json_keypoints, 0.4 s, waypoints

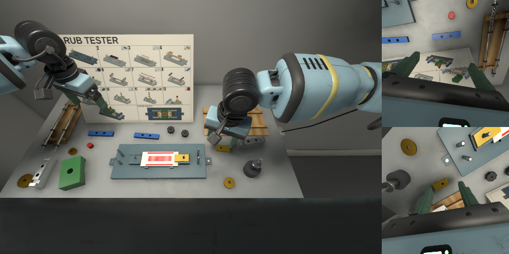R 415 -93 75, 0 3 -100, 34 94 3, 57. L 519 328 120, 0 0 -100, 36 93 0, 110. Base. Head 0 56. Camera 169 0 514, 56 0 -83, 0 -100 0
{"right": {"points": [415.0, -96.7, 194.9, 402.0, -129.1, 73.8, 428.6, -56.7, 76.2]}, "left": {"points": [518.8, 327.9, 240.3, 542.4, 388.7, 120.5, 495.8, 267.4, 120.2]}, "base": [0.0, 0.0, 0.000], "head": [0.001, 0.976]}

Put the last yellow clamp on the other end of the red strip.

{"right": {"points": [422.6, -112.7, 172.6, 417.8, -151.6, 52.8, 428.4, -75.2, 52.4]}, "left": {"points": [518.8, 327.7, 240.3, 542.4, 388.6, 120.4, 495.8, 267.2, 120.1]}, "base": [-0.1, 0.1, 0.000], "head": [0.000, 0.975]}
